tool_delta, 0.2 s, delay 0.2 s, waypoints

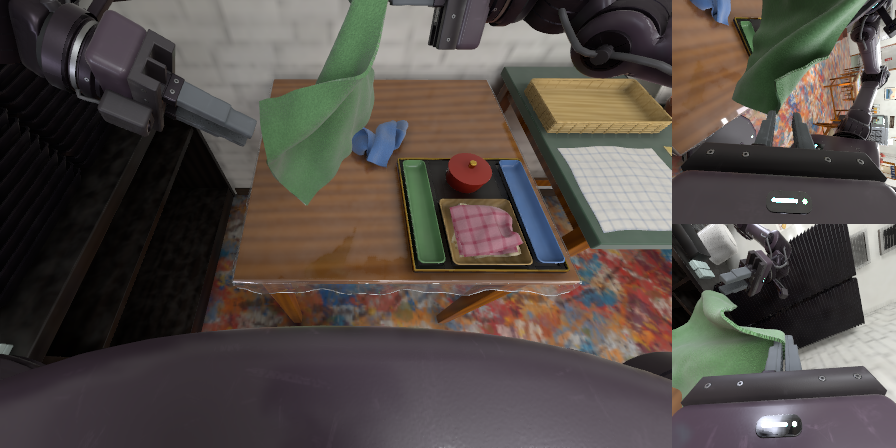R 44 122 368, -100 0 0, 0 -94 35, 3. L -109 210 244, 82 58 -1, 52 -74 -42, 23. Base. Head 0 60. Camera 1250, 0 87 50, 100 0 0

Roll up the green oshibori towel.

R500500500500500500501 L500500500501500499509 B500501500 E503499
